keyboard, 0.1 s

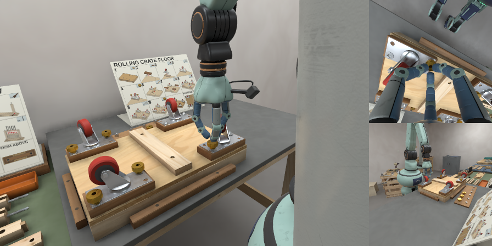R 60 231 474, 0 100 0, -83 0 -56, 10, tips 0 -13 147, 11 7 147, -12 7 147. Base. Camera 352, -2 39 92, 100 5 0

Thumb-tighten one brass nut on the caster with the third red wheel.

> q13
